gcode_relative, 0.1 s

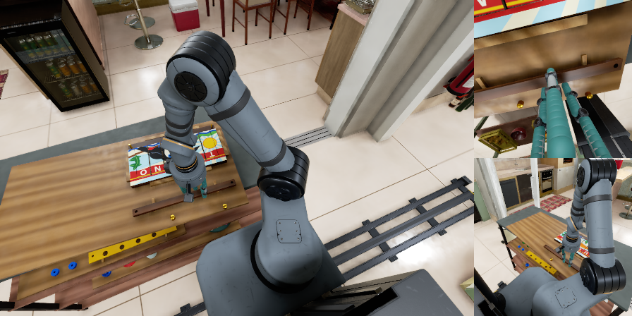R 378 137 41, 0 0 -100, 44 -90 0, 38. Base. Camera 6 140 766, 52 -22 -82, -39 -92 0

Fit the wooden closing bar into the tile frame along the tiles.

G91 G1 X0.2 Y-0.2 Z-0.5 A0.0 B0.0 C0.0 S36.2
